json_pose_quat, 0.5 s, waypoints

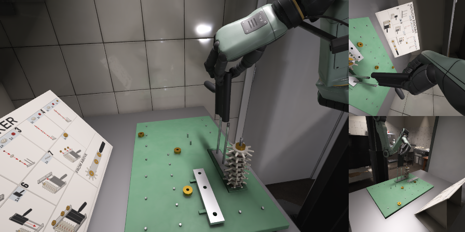R 507 54 312, 9 -64 -77, 99 14 0, 3, tips 20 43 148, 32 64 150, 8 66 149, -13 51 68. Base. Camera 631 481 422, 2 -89 -46, -100 0 -4
{"arm": {"position": [0.507, 0.054, 0.312], "rotation": [0.260, 0.615, 0.710, -0.223], "gripper": 0.003, "thumb": [0.020, 0.043, 0.148], "index": [0.032, 0.064, 0.150], "middle": [0.008, 0.066, 0.149], "ring": [-0.013, 0.051, 0.068]}, "base": [0.000, 0.000, 0.000]}

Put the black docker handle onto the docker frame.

{"arm": {"position": [0.492, 0.052, 0.309], "rotation": [0.279, 0.622, 0.699, -0.215], "gripper": 0.000, "thumb": [0.021, 0.060, 0.142], "index": [0.029, 0.055, 0.146], "middle": [0.007, 0.059, 0.146]}}
